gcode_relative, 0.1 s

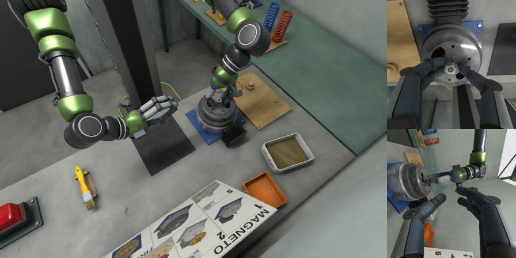R 572 -87 204, 4 100 4, 6 -5 100, 20, tips 0 -19 145, 12 18 147, -12 19 147. L 581 96 120, 0 1 -100, -15 -99 -1, 26, tips 0 22 146, 12 -21 146, -12 -21 147. Base. Camera 884 -219 665, -40 28 -87, 54 84 1

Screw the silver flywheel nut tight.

T1 G91 G1 X0.0 Y0.0 Z0.0 A0.0 B0.0 C0.0 S19.5
T2 G91 G1 X0.0 Y0.0 Z0.0 A-0.2 B0.1 C9.9 S24.3
T2 M100 (thumb) 0.0 -2.0 0.0
T2 M100 (index) 0.0 1.1 0.1
T2 M100 (middle) 0.0 2.5 0.0
